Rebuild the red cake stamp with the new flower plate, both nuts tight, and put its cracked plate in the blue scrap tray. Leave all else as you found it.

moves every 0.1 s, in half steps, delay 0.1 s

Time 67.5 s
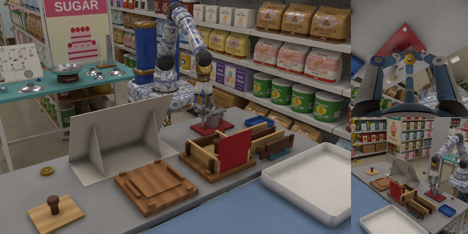C523 R532643602500600500411500545024t500480646i517511646m483510647e500537663

R500498500498382498500t500509496i489492494m514493493e472502487
R500498500498382498500t500510495i488492493m515493492
R500498500498382500500
R500498500498380500500
R500498500498382500500t500510496m514492493
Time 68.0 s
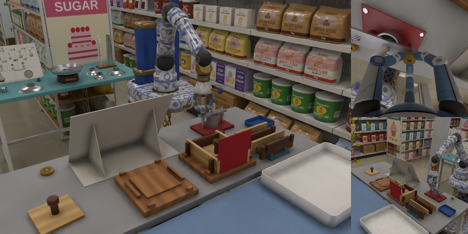C523 R532643601500600500421500439023t500480646i516510646m483511646e494538660

R500498500498382500500e472506487
R500496500500382500500
R500496500500382498500
R500496502498380498500
R500496502498382500500
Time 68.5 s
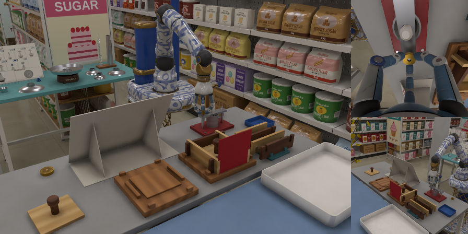C523 R532643601500600500521500402023t500480646i516510646m483510646e487539656

R500496502498382500500e468512481
R500496502498380500500
R500496502498384498500
R500496502500382500500
R498496500500382500500
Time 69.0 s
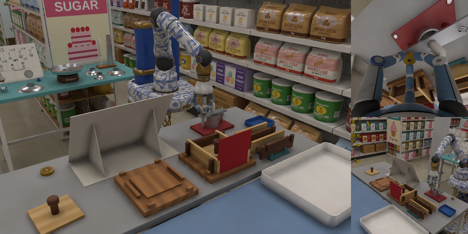C523 R532643601500600500597500476023t500480646i516511646m483511647e479543651

R500496500498382500500e465522479
R500496502498382498500i489491494m515493493
R498498502498380500500
R500500500498382500500
R500500500498382500500
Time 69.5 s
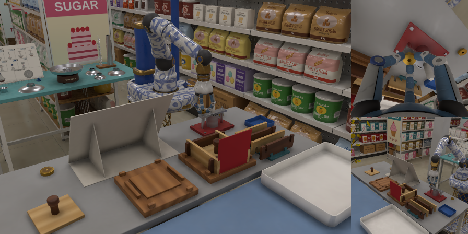C523 R532643601500600500564500577023t500480646i517510646m483511646e470549646

R498498500498388500500e467534477
R500498502500430500500
R498500500500476500500
Ri487493494m514491493
Rt500506498i491495496m509494496
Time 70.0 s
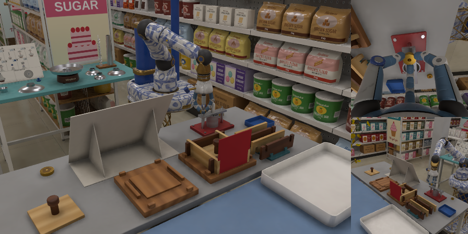C523 R532643601500600500504500600023t500480646i517510646m484511646e466554643

R500500500500500500500t500508497i489494495m512493494
R500496500t500509496i488493494m513492493
R500492500t500510495m514492492
R500488500m514492493
R500488502
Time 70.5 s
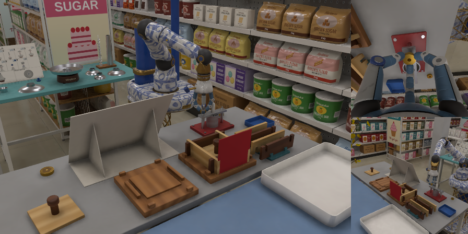C523 R532642601500600500504500600023t500480646i517510646m484511646e466554643

R498488500
R498490500
R500494500
hold
hold
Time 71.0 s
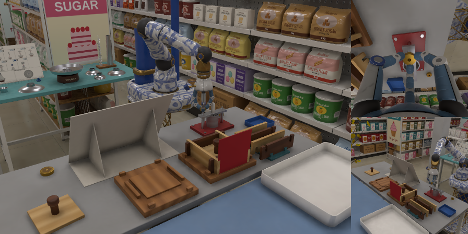C523 R532639601500600500504500600023t500480646i517510646m484511646e466553644

hold
R498484500500504500500
R496470500498514498500
R484478498494548496500t500508497i489494495m511493495
R472492493492582494500
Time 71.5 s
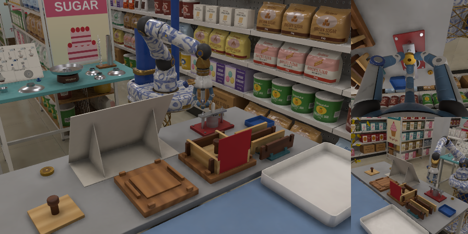C523 R530635601501600497521502598023t500480646i517510646m484511646e465549648

R464506493492600492500t500509497i488494494m512492494
R464516493492606490500t500510496i487493493m514492493
R462522491494608488500e509470536
R462526491498608486500e509480528
R464530491502608486500e514488516
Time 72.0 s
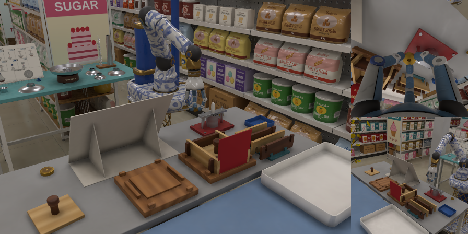C523 R519641598505599488596499527023t500480646i516510646m483510646e467540658

R464536491506610488500
R464544491512610490500
R464548489516608492500
R464548489516606496500
R466550489516600498500e513522464
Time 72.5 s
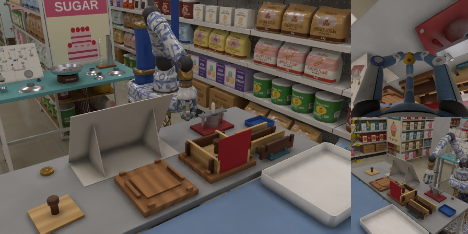C523 R510653596502600496573496431023t500480646i516510646m483510646e473542655

R474554491512580500500e509526464
R480558495508556502500e509528466
R490548500504528502500
R498536500t500508497i491495496m511494495
R500518500t500503499i497498499m504498499
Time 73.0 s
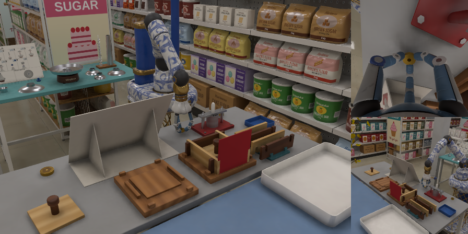C523 R506666595500600501544500410023t500480646i516510646m483510646e474548646

Rt500499500i501500500m499500500
Rt500499500i501501500m499501500
R500498500500500500500t500498500i501501500m499501500
Rt500498500i501501500m498501500
Rt500495500i504502500m495502500
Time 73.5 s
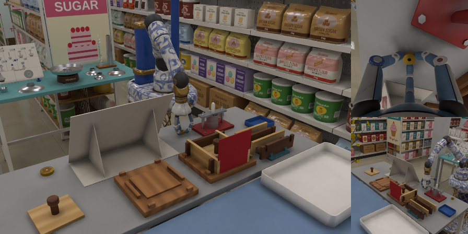C523 R506666595500600501544500410029t500477647i519511646m481512647e474548646

Rt500496500i504502500
R500492500
R500478500i502501500
R506456502496510498500t500496500i505502500m496502500
R516432508492524496500t500490500i509505500m492505500
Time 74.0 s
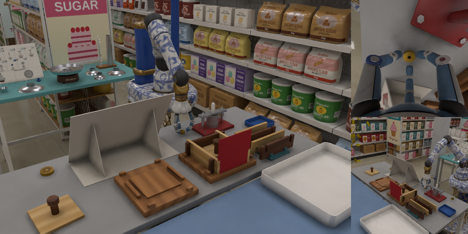C523 R507661595501600499542499409039t500472647i523514646m476514647e475545650

R530420517486544492500t500486499i513507500m487507499
R543422521480568485500t500483499i515509500m485508499
R553428525479584479500t500487500i512507500m488507500
R557432530481588473500
R559436530485590468500
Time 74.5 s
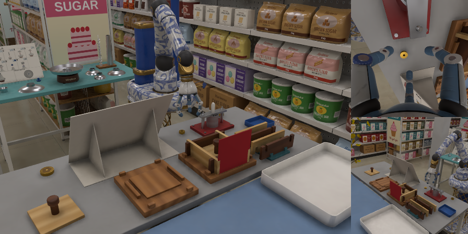C523 R519640600509597477478480405079t500452647i541524647m459524647e484531673

R561442528493590464500
R565448528501594460500
R565458530509592458500
R565466528513592456500
R561476526515586458500
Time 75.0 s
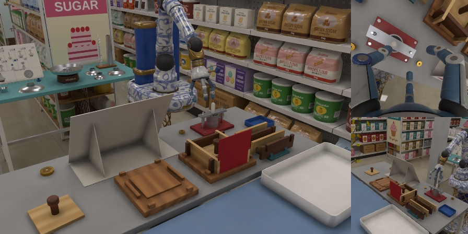C523 R537627608519592466409503458081t500451647i542524647m458525647e490526689

R547492521515566468500
R526514511508534482500
R508522502502510492500
R502512500500502498500
hold
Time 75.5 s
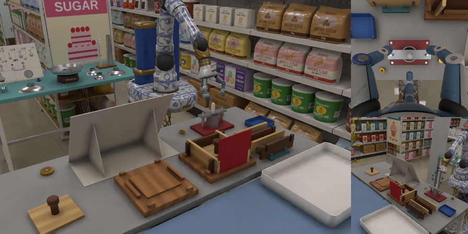C523 R544629611522591465403520489081t500451647i542524647m458525647e491526688

hold
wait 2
R500508498506500502500
R502518496514500508500
R506536490528500517500e510520424
R510550488537500523500e519536394
